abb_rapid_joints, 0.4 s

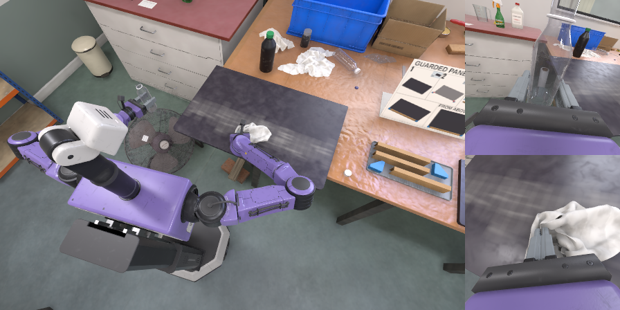R joints 89 69 66 124 16 48 56, 533 -212 855, 70 22 -68, 30 -95 0, 3. L joints 86 85 69 124 -49 30 114, 567 283 963, 94 -31 -14, -31 -95 0, 50. Torso joints 718. Base. Camera -50 -372 1823, 42 15 -90, 27 -96 -4
T_ROB_R: MoveAbsJ [89.1,68.6,65.9,124.0,16.1,47.8,56.5], vmax, fine, tool0;
T_ROB_R: g_MoveTo 3.1;
T_ROB_L: MoveAbsJ [85.5,84.8,68.7,123.8,-49.2,30.5,114.2], vmax, fine, tool0;
T_ROB_L: g_MoveTo 49.8;
Set_torso [718.4];
Set_base [0.0,0.0,0.0];

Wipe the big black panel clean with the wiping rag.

T_ROB_R: MoveAbsJ [86.2,40.7,69.7,112.1,13.2,55.1,63.5], vmax, fine, tool0;
T_ROB_R: g_MoveTo 0.0;
T_ROB_L: MoveAbsJ [85.6,84.7,68.7,123.5,-49.2,30.3,114.4], vmax, fine, tool0;
T_ROB_L: g_MoveTo 44.0;
Set_base [-0.1,0.0,0.0];
